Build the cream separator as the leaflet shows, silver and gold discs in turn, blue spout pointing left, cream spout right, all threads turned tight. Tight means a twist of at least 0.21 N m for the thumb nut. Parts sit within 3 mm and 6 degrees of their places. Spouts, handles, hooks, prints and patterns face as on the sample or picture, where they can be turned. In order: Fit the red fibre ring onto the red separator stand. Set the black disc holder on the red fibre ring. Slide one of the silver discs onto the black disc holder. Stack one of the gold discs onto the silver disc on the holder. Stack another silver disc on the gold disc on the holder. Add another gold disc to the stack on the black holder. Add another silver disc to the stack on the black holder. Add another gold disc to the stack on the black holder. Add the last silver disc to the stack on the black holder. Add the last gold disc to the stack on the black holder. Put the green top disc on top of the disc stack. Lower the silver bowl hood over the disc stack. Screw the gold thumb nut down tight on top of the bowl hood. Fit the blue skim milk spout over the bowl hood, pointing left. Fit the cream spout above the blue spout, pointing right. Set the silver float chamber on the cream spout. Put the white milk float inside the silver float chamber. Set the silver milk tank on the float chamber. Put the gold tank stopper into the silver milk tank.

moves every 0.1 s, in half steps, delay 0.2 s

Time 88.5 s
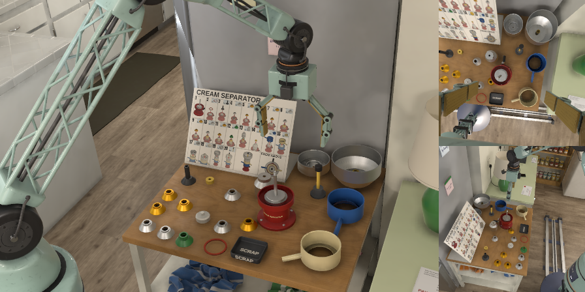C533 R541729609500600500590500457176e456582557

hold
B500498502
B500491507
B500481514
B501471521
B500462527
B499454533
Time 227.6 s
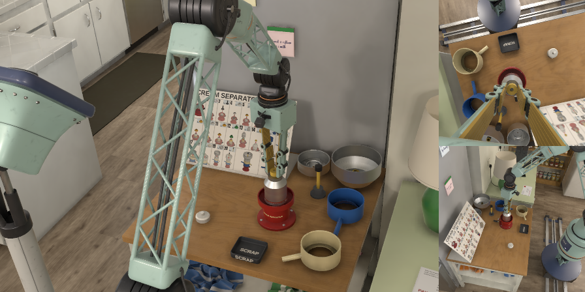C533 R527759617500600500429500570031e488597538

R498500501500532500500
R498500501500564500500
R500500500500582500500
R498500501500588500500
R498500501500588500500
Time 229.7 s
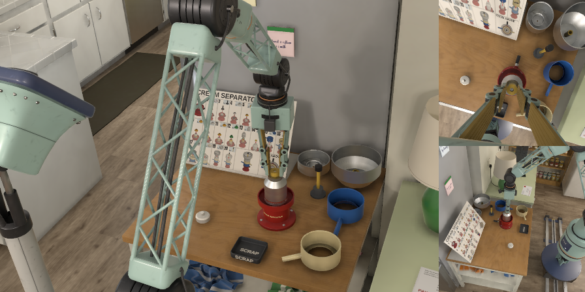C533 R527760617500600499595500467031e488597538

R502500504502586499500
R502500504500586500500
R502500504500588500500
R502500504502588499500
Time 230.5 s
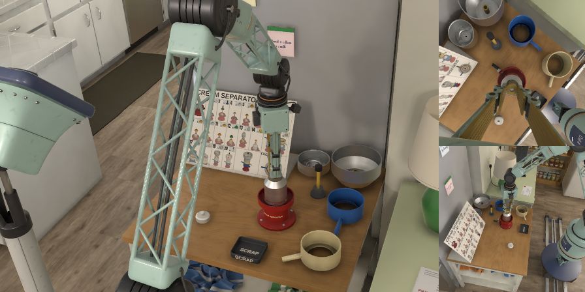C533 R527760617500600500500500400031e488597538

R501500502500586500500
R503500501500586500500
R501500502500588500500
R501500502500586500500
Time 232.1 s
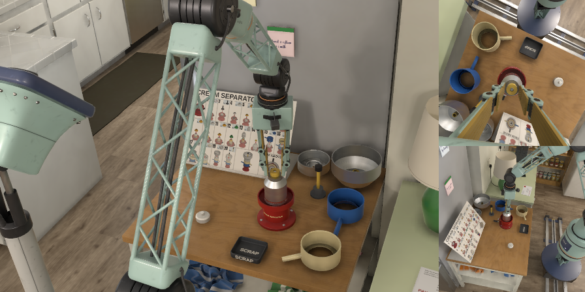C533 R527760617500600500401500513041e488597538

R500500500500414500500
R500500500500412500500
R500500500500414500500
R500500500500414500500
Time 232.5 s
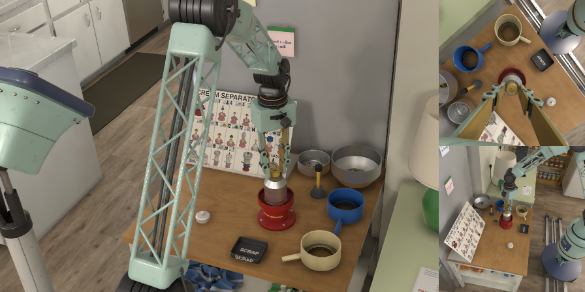C533 R527760617500600500408500461041e488597538

R500500500500414500500
R500500500500414500500
R500500500500414500500
R500500500500414500500
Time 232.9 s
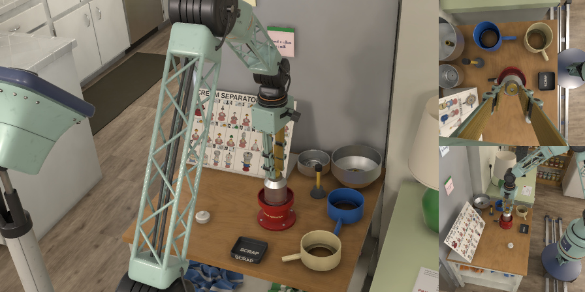C533 R527760617500600500448500415041e488597538

R500500500500414500500
R500500500500414500500
R500500500500414500500
R500500500500414500500
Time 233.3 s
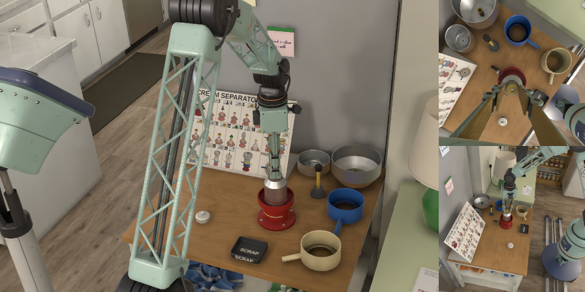C533 R527760617500600500507500400041e488597538

R500500500500414500500
R500500500500414500500
R500500500500414500500
R500500500500414500500
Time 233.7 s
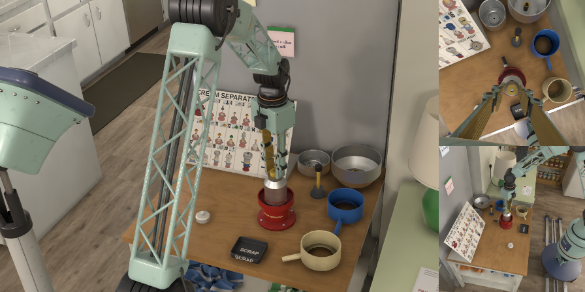C533 R527760617500600500564500423041e488597538

R500500500500414500500
R500500500500414500500
R500500500500414500500
R500500500500414500500
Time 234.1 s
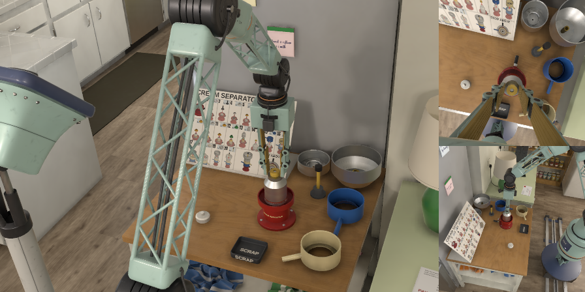C533 R527760617500600500597500474041e488597538

R500500500500414500500
R500500500500414500500
R500500500500414500500
R500500500500414500500
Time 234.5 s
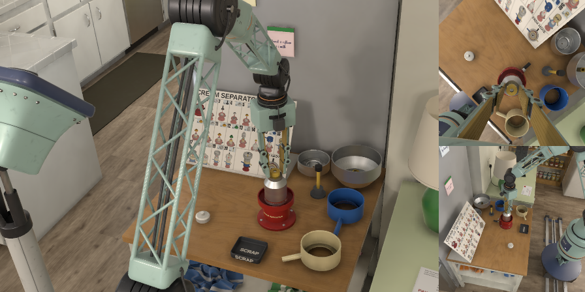C533 R527760617500600500594500535041e488597538

R500500500500414500500
R500500500500414500500
R500500500500414500500
R500500500500414500500
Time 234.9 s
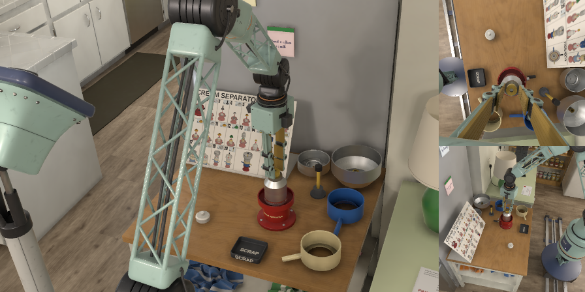C533 R527760617500600500556500583041e488597538

R500500500500414500500
R500500500500414500500
R500500500500414500500
R500500500500414500500
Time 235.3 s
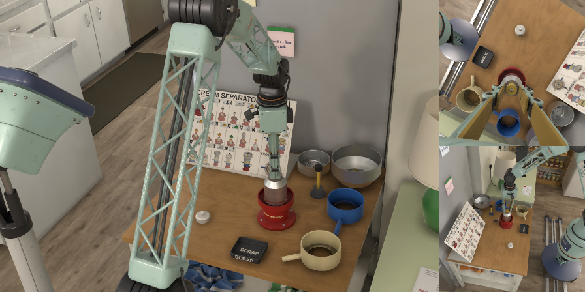C533 R527760617500600500497500600041e488597538

R500500500500414500500
R500500500500422500500
R500500500500452500500
R500500500500482500500
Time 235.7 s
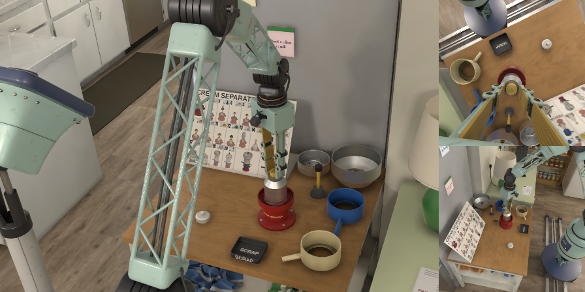C533 R527760617500600500440500580041e488597538

hold
hold
R500500500500500500485
hold
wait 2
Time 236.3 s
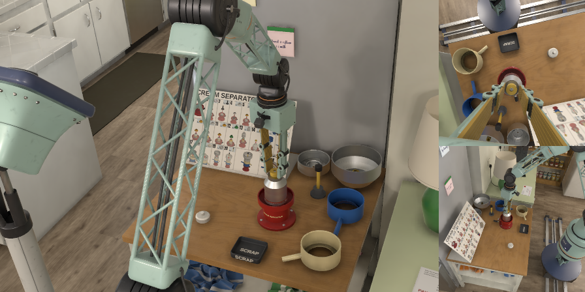C533 R527760617500600500429500570041e488597538

hold
hold
R500500500501508502494
R500500500501538502500
R500500500500570500500
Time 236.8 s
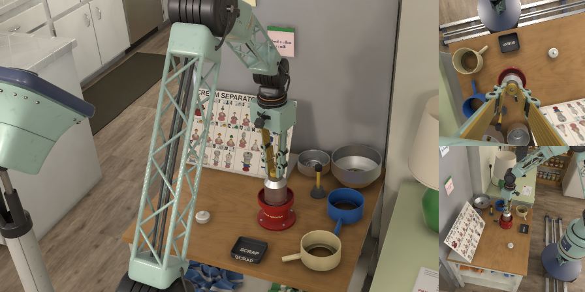C533 R527760617500600500429500570031e488597538

R498500501500584500500
R498500501500586500500
R498500501500586500500
R498500501500588500500
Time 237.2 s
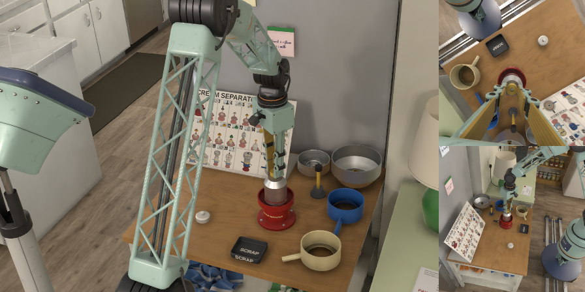C533 R527760617500600500462500593031e488597538

R499500503500588500500
R499500503501586502500
R499500503501586502500
R499500503500586500500
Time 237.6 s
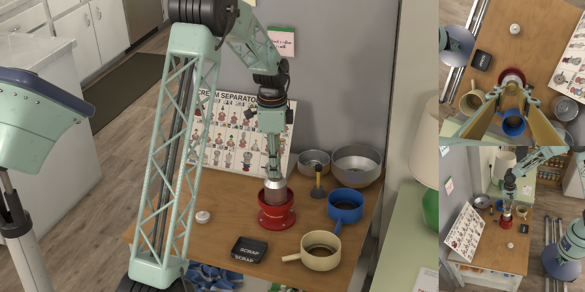C533 R527760617500600500523500597031e488597538

R499500503500588500500
R501500502500588500500
R501500502503586501500
R499500503502586499500
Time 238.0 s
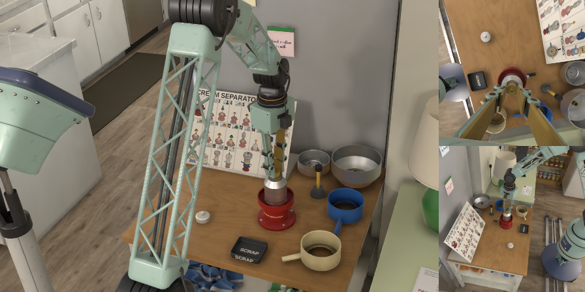C533 R527760617500600499575500566030e488597538

R499500503500588500500
R499500503500588500500
R501500502502586499500
R501500502502586499500
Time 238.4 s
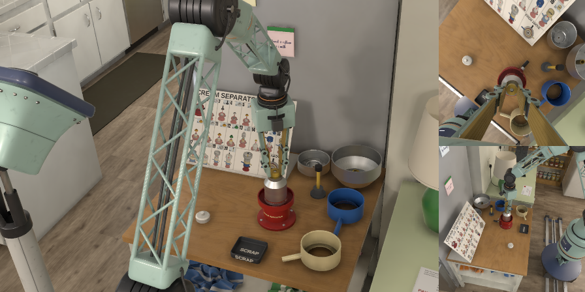C533 R527760617500600499600500510030e488597538

R501500502502586499500
R501500502500586500500
R501500502500588500500
R501500502500588500500
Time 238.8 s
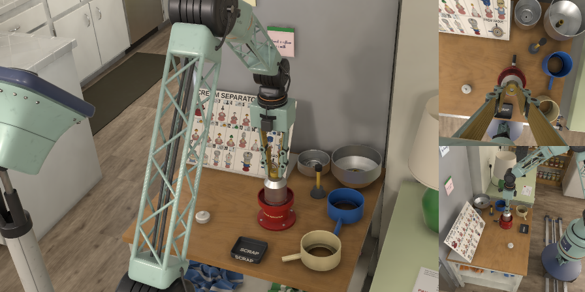C533 R527760617500600500587500450030e488597538

R501500502502586499500
R501500502502586499500
R501500502500586500500
R501500502500586500500
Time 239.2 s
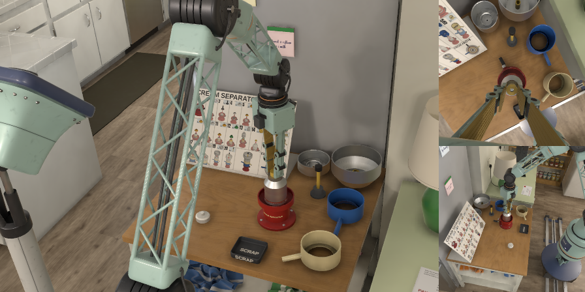C533 R527760617500600500542500409030e488597538

R501500502500586500500
R501500502500586500500
R501500502500586500500
R501500502500586500500
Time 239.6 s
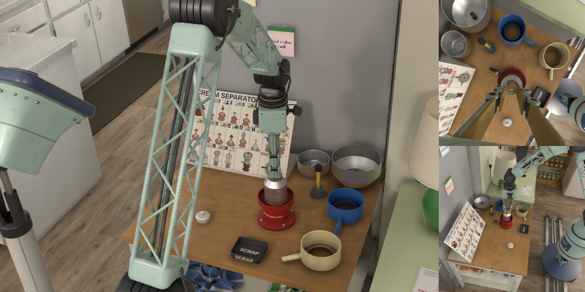C533 R527760617500600500481500402030e488597538

R501500502500586500500
R501500502500588500500
R501500502500588500500
R501500502500586500500
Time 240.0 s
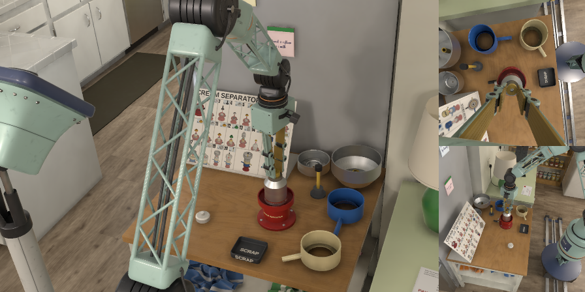C533 R527760617500600500428500431030e488597538

R501500502500586500500
R501500502500584500510
R501500502500562500500
hold
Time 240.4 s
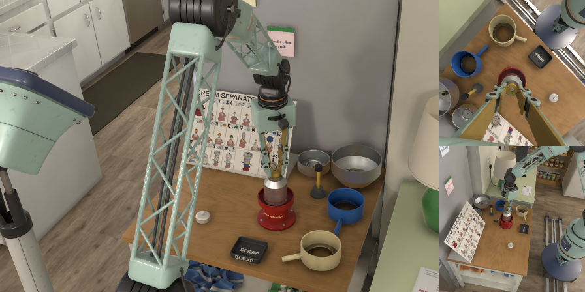C533 R527760617500600500401500486030e488597538

R501500502500506500500
hold
R500500500500476500500
R500500500500442500500
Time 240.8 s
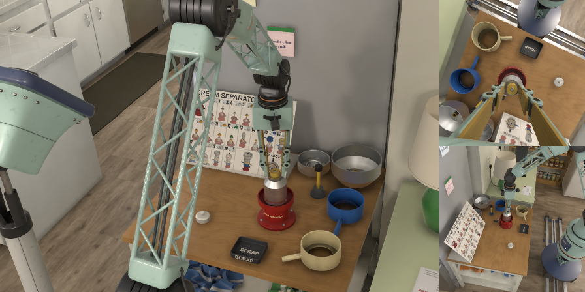C533 R527760617500600500401500514041e488597538

R500500500500420500500
R500500500500416500500
R500500500500416500500
R500500500500414500500
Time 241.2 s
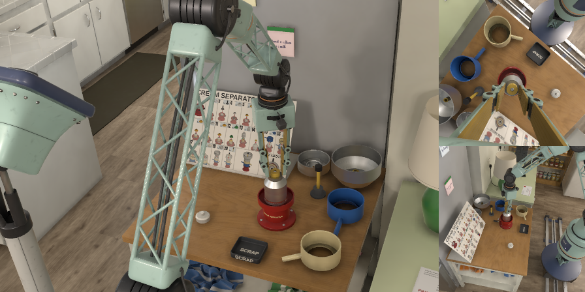C533 R527760617500600500402500481041e488597538

R500500500500414500500
R500500500500416500500
R500500500500416500500
R500500500500416500500
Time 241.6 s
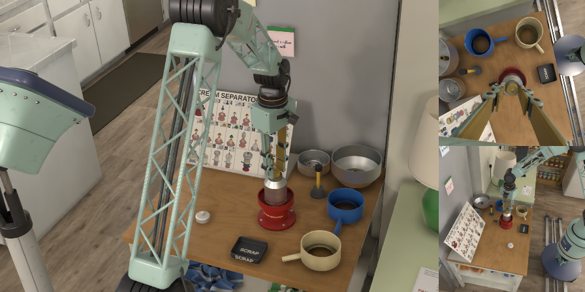C533 R527760617500600500431500428041e488597538

R500500500500416500500
R500500500500416500500
R500500500500416500500
R500500500500416500500
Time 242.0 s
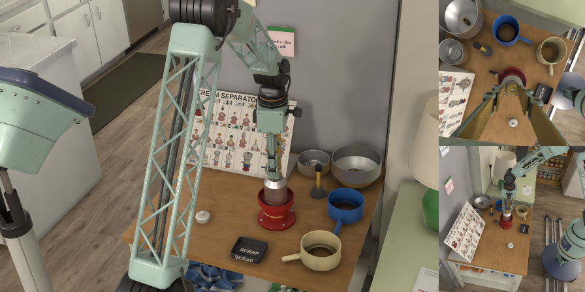C533 R527760617500600500484500401041e488597538

R500500500500416500500
R500500500500416500500
R500500500500416500500
R500500500500416500500
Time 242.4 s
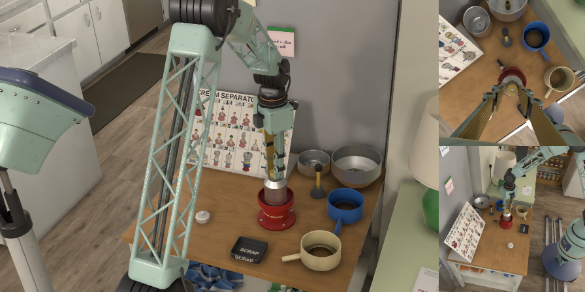C533 R527760617500600500543500410041e488597538

R500500500500416500500
R500500500500416500500
R500500500500416500500
R500500500500416500500
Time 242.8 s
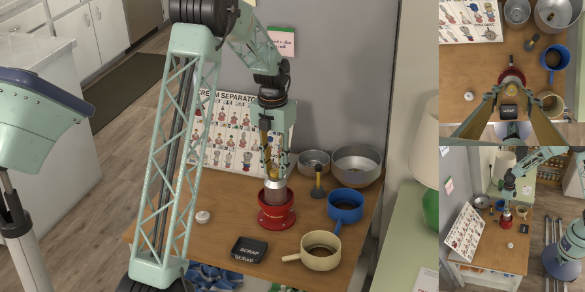C533 R527760617500600500587500450041e488597538

R500500500500416500500
R500500500500416500500
R500500500500416500500
R499500498500416500500
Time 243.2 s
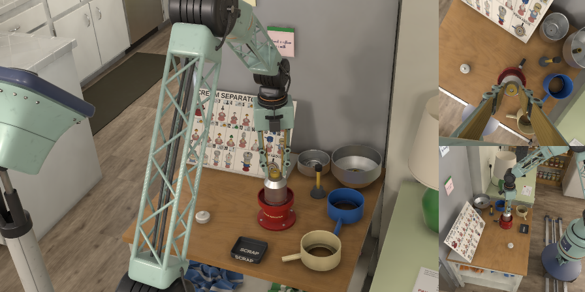C533 R527760617500600500600500508041e488597538

R499500498500440500500
R500500500500472500500
hold
hold
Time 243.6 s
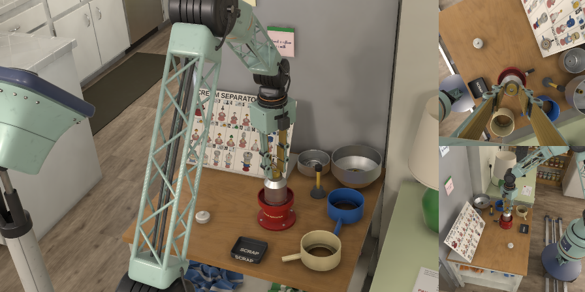C533 R527760617500600500580500559041e488597538

R500500500500502500483
hold
hold
hold
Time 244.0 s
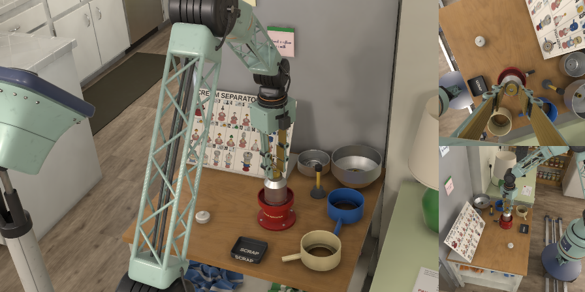C533 R527760617500600500579500561041e488597538

hold
hold
hold
R501500502500516500490
R501500502500536500500
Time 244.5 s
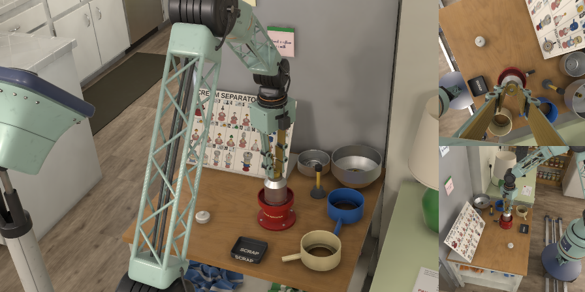C533 R527760617500600500579500561031e488597538

R501500502500550500500
R501500502500556500500
R500500500500556500500
R500500500500556500500
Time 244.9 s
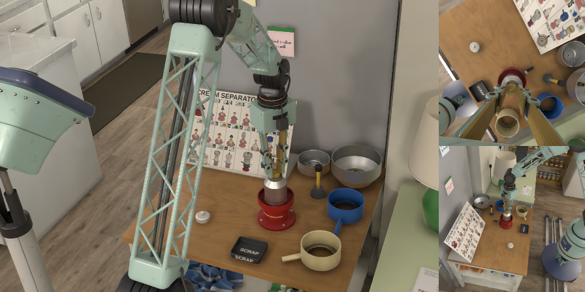C533 R527760617500600500590500544031e488597538

R500500500500556500500
R500500500500556500500
R500500500500554500500
R500500500500554500500
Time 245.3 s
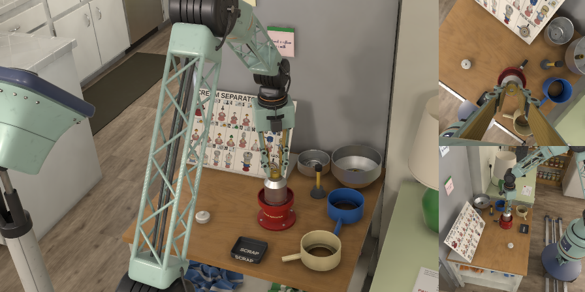C533 R527760617500600500600500505031e488597538

R500500500500554500500
R500500500500556500500
R500500500500556500500
R500500500500554500500
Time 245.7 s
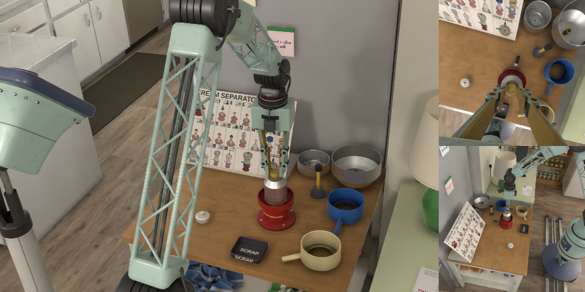C533 R527760617500600500594500466031e488597538

R500500500500554500500
R498500501500554500500
R498500501500554500500
R498500501500554500500
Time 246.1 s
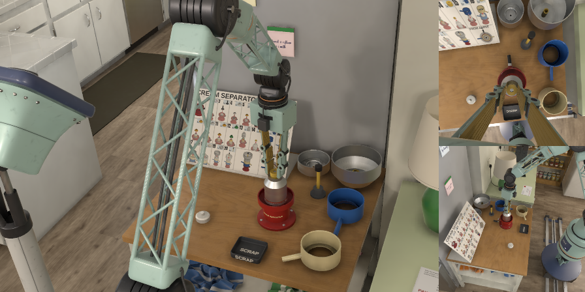C533 R527760617500600500574500432031e488597538

R500500500500554500500
R498500501500554500500
R498500501500556500500
R500500500500500500500
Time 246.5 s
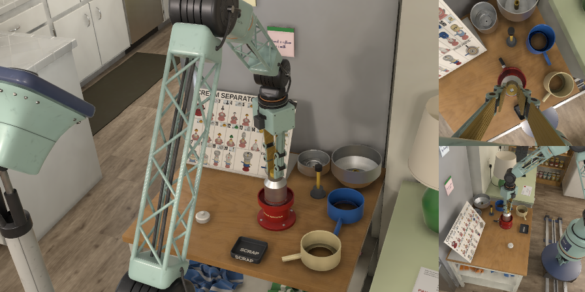C533 R527760617500600500543500410031e488597538

hold
hold
hold
hold
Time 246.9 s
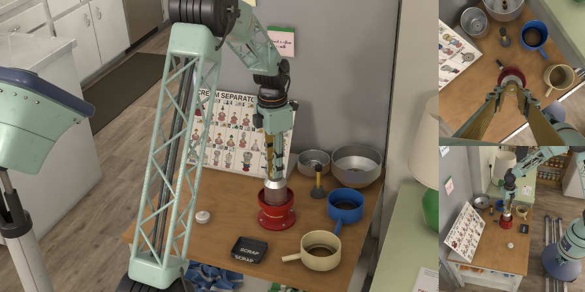C533 R527760617500600500534500406031e488597538

R500500500500500500511
hold
hold
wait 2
R500494500
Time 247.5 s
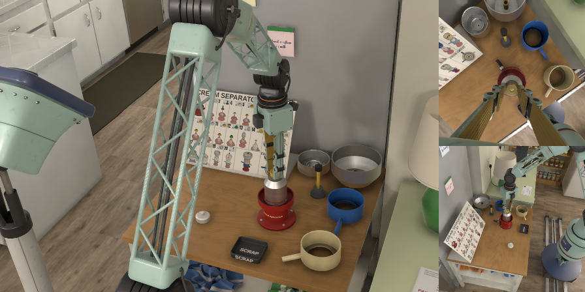C533 R527760617500600500534500406042e488597538

R500484500500500500540
R512470501502500499540
R528456501502500499540
R560466502500500500540
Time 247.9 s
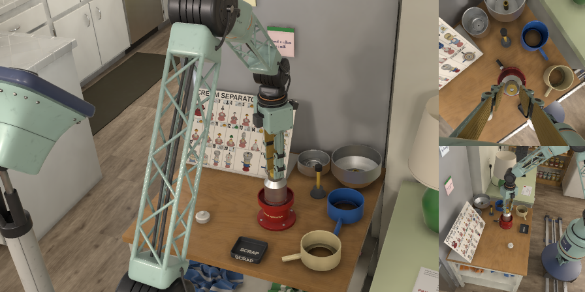C533 R527759617500600500534500406051e488597537

R595490503498500501540
R621524505498500501540
R627546504500500500530
R624560503
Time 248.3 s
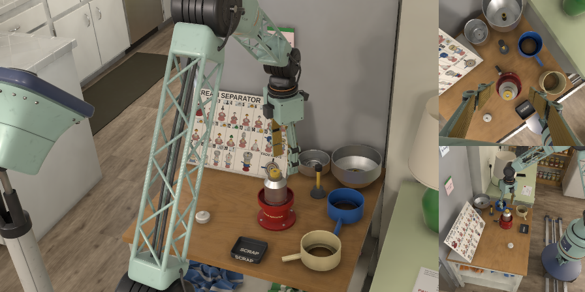C533 R538753617500600500534500406108e492597535

R622572503
R615582502
R608592503
R590594504
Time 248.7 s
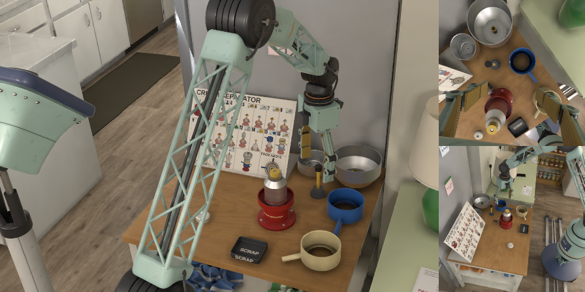C533 R563763618498600500534500406138e509608542

R567592502
R541576501
R519556501
R504532500
